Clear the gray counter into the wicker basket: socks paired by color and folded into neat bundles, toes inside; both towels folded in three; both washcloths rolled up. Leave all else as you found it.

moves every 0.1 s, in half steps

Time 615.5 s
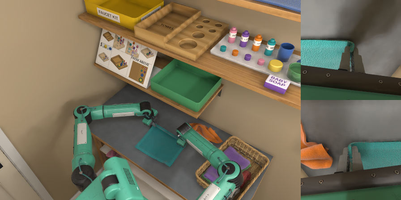C546 R544835483510595529442529424007e581762386 L497837518525595517558471576005e392778492

hold
hold
R503496497503500497500 L500496498505500497500
R501494496508500494500 L500494498510500492500
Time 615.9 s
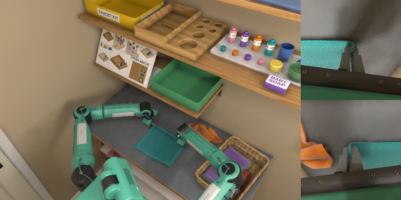C546 R544835483511595530443531424007e581761385 L497837518526595518558470576005e391778492

R499494496513500491500 L499494498515500489500
R497496495516500487500 L497494495516498487500
R498498493516502487500 L497496495517498488500
R498496493517500488500 L497496495517500488500
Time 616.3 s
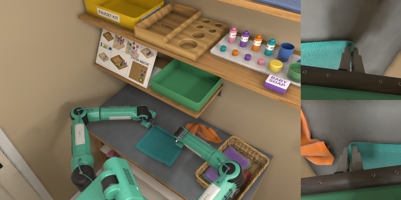C546 R544835482518590540445543428007e581759384 L497837518534590528555457572005e386779491

R498496491517500488500 L497496495517500488500
R496498491516500487500 L496496493517500488500e477504494
R496500491516500485500 L494498492517500488500
R494500490516502485500 L494500490517498488500
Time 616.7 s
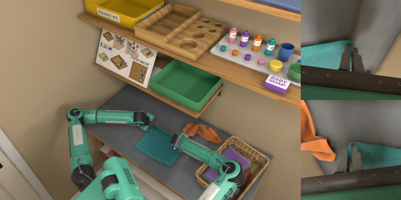C546 R543835481527582551451557434007e581756384 L496837517542582539550443565005e381780490

R493500488516502487500 L492502490517498488500
R493500486514500487500 L490500489517498490500
R493500486511500488500 L493498488516498492500
R495500488511502490500 L494498490512500493500
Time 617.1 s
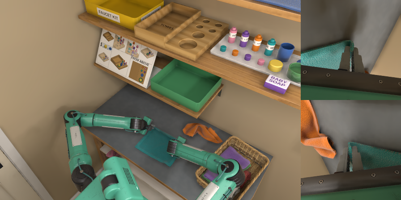C546 R541835479534573559456568441007e580756384 L495837515547573549545432558005e376783488

L495500495507500496500
L499498498
hold
hold
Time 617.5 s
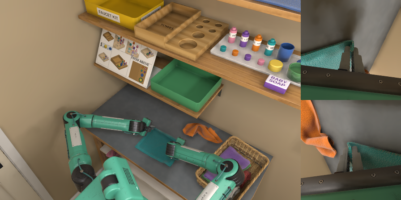C546 R541835478536571561457571443007e580756385 L494837514549571551543430556005e375784488

R499500496505500497500 L497498495505500497500
R496500493508500494500e493498504 L496500493510500494500
R494502490508500492500 L496502493510500492500e495510497
R496500493508500492500 L496500493508500494500
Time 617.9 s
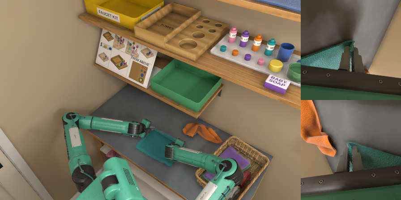C546 R540836478539566564460575447007e579756386 L494838513551567554541425553005e373786487

L499496496505500495500
R499500496 L501498496
hold
hold
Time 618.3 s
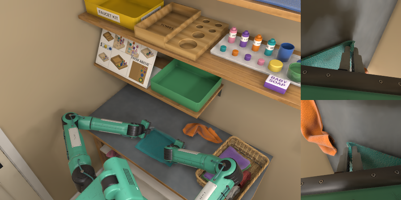C546 R540836477540564565462577448006e578756386 L493838513553564555539424551005e373786487

R502496499502500500508 L502494499502500500510
R502494500 L502492500
R502494500 L502494500
R500498498
hold
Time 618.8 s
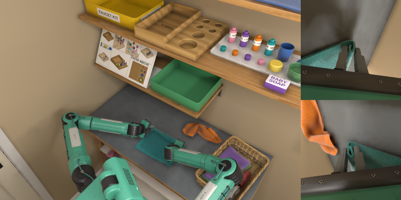C546 R540835478540564566462577449014e579756386 L494837513553564556539423551015e373786487

hold
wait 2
R511498490 L490496506
R521498481500500500503 L480496514500500500503
R526496478 L475496516
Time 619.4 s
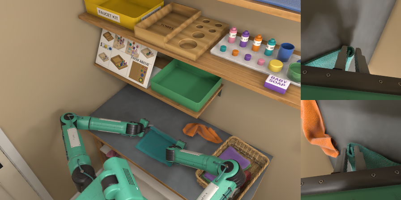C546 R543835476540564566462577449017e580756384 L491837515553564556539423551018e371786486

R526496480 L475496516
R526498480 L475496516
R521498481 L478496515
R514498487 L488496507
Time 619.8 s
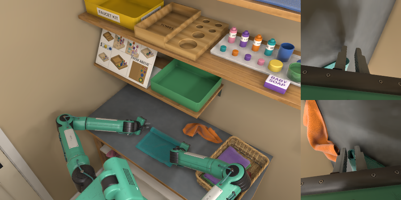C546 R548835472540564566462577449017e585756379 L486837519553564556539423551018e366786483

L496496501
hold
R500498498
hold
hold
L500498498
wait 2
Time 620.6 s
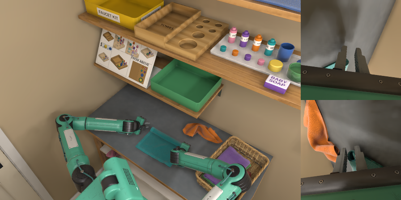C546 R548835472540564566462577449017e585756378 L486837519553564556539423551018e365785483

R516494484498500501503 L491494502498500501500
R532490471495500503506e518482468 L484490504495500505505
R524484477489496501500e511474472 L489484501498506510500
R509480490484490498505e500472485 L499480498500512515506
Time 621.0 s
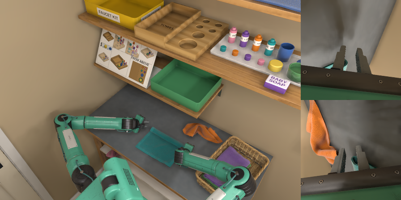C546 R553833468538568563462573443028e588752373 L484835520551568553545427551028e364784482

R498476501481484495500e489466495 L503476497501516521500
R494470509477480492505 L510470494502518525506
R491468512476478490500 L515468491502520525500e533470515
R489470512478480490506 L515468491502522525505e532470514
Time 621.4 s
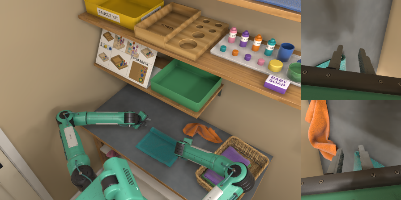C546 R551827470534576556477564427039e584744373 L486829520545576547564436542039e368779484

R488474514477480492500 L516474492502522525500e535474515
R488482514477478492503 L516484492502520525504e542476515
R489492512480476491500 L516490492504522524500
R491496510484474488504 L515494489507526520503
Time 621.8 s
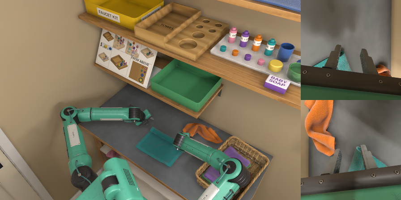C546 R549824473530582548494552415046e579740376 L489826518538583542581449528046e375774487

R491496512486472488500 L513496491508526516500
R489500512486472488503 L513500491508526516503
R489500512486472488500 L515500489506526516500
R491500510486472488503e487500517 L517500490506526516504
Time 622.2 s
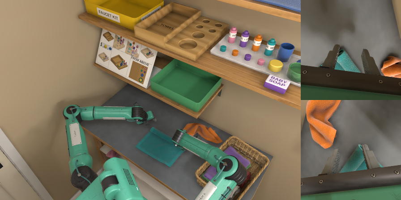C546 R546824476528585545518542411052e576740379 L492826517536585539591458508053e379772488

R491500510486472488500e487500517 L516500492508528516500
R489500510488472489504e487504517 L515498489508526516503
R489500512488472489500 L515500489509526515500
R489500512486472488503 L515500489507526514503
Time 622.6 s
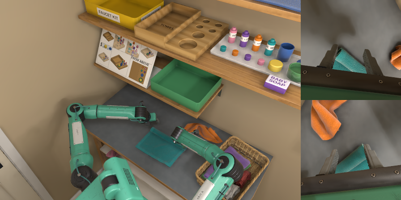C546 R544824479526586543537532413056e573739382 L495827516533587537594468489056e384770490

R489502512486472488500 L515500489506526516500
R489502510486472488503 L515500489508526516503
R489502510488472489500 L516502487508526516500
R487502509488472489504 L516502487508528516504
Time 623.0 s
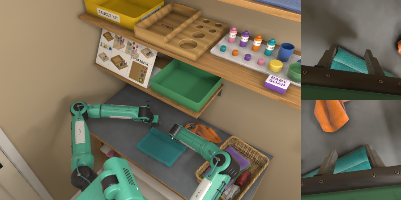C546 R542825482525588539558519421062e571741386 L499827514530588536593481469062e389768491

R489502512486472488500 L516502487508528516500
R487502511486472488500 L516504487506526516500
R489502510488474491500 L515504489507522514500
R492502506490478491504 L515502489507520514504
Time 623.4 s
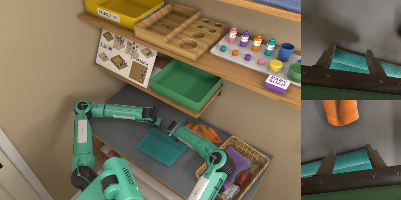C546 R539826485525590535574506433066e568743389 L502829512526590535587494450066e395767492

R493504504494482492500 L511502490505518512500
R493502504495486495500 L506502491502514507500
R498500501497492497500 L503500495501506504500
hold
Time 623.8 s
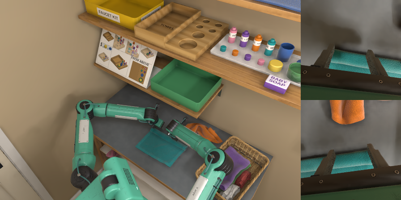C546 R538827486525591534581499442070e566745391 L504829510524591535581501442070e398766492

R501498496
hold
R500498498 L500498498
R503504503 L503504503
R507510506 L507510506
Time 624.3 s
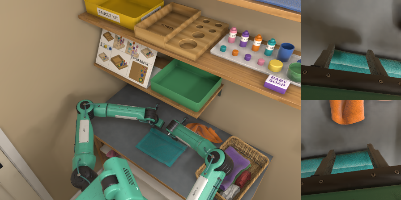C546 R538827487525591534581499442070e566745391 L504830511524591535581501442070e399766492

R509516506 L508516508
R507520506 L507518506e510506502
R503520503 L503518503e508506502
R500518498 L502516500e506504501
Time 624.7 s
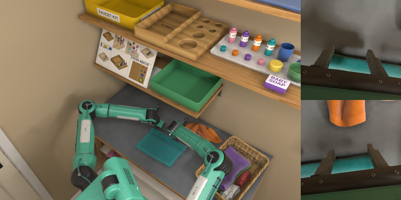C546 R539832488525591534581499441070e566748393 L505834513524591534581501442070e400767493

R496516491 L496518493
R491514485 L491514485
R488506481498500501500 L486506480498500501500
R485498478495500503500 L485498478495500503500
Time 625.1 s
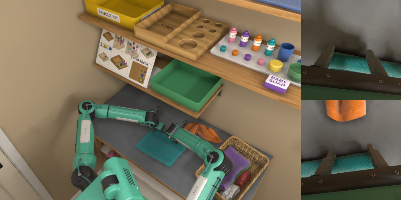C546 R538835487525591534581499442070e567749393 L504837511523591534581501442070e399768493

R485494478493500504500 L485494476495500505500
R483494477492500506500e498498501 L485494476492500506500
R483496477492500506500 L485496476492500506500
R485496478493500504500 L483496477493500504500
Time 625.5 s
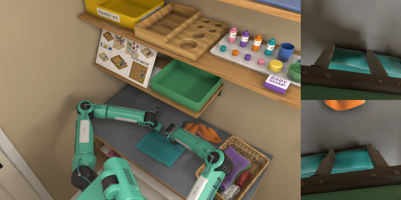C546 R535835482522593529581499442070e567747392 L501837506520593530581501442070e398768492

R488498481495502505500 L486498480495500505500
R490498483495502505500 L489498485495500505500
L494498490
R499498496
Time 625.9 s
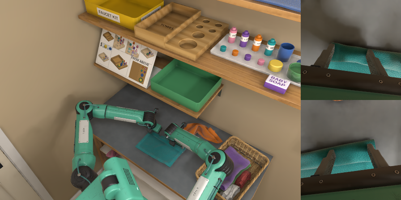C546 R532834479519595524581499441070e568748392 L498837503517595526581501442070e397767492

hold
hold
R494498490498500501500 L495498488498500501500
R488496481495500505500 L488498481495500505500
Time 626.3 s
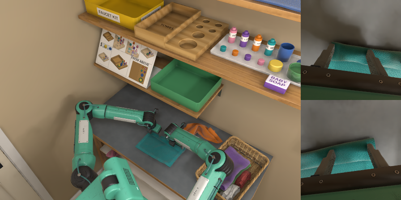C546 R532835478518595523581499441070e568748392 L498837502517595525581501442070e396767492

R484496475492500506500 L485498478492500506500
R484498475492500506500 L485498476490500506500
R483500477490500508500 L484498475490500508500
R483500477490500508500 L484498475490500508500
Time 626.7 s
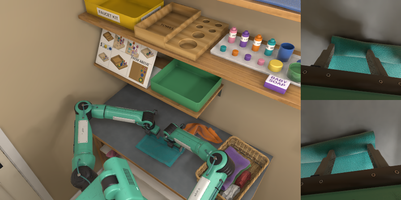C546 R527834473513598516581499441070e569748391 L494837497511598517581501442070e395767492

R485500478490500508500 L485498478490500508500
R487500478490500508500 L486498480490500506500
R491498485 L493498486495500505500
L498500493
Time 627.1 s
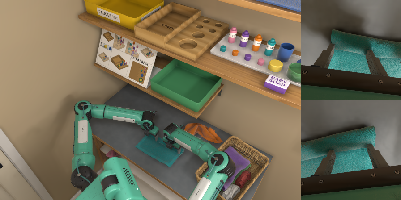C546 R525835470509599511581499441070e570749391 L491837494507599512581501442070e395767492

hold
hold
R498484493505500497500 L498484493505500495500
R498470493510500492500 L496470493510500492500e485482494
